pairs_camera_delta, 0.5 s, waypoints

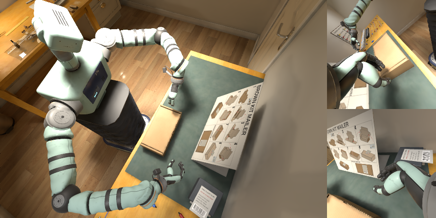R 61 247 702, 19 -55 81, 89 44 8, 22, tips 12 22 104, 18 57 106, 3 57 105. L 51 -51 851, 7 42 91, 25 -89 39, 31, tips 13 -18 104, 18 -61 105, 4 -61 105. Base. Camera 1734, -7 -42 -91

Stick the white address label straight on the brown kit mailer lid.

R: position x=+20 y=+62 z=-30 rotation rx=+22.5 ry=-0.9 rz=+28.1 grip=-1 thumb thumb_x=+0 thumb_y=+0 thumb_z=+0 index index_x=+0 index_y=+0 index_z=+0 middle middle_x=+0 middle_y=+0 middle_z=+0 | L: position x=+0 y=+0 z=+0 grip=+1 thumb thumb_x=+0 thumb_y=+1 thumb_z=+0 index index_x=+0 index_y=+0 index_z=+0 middle middle_x=+0 middle_y=+0 middle_z=+0 | base forward=+0 left=+0 turn_left=+0.0
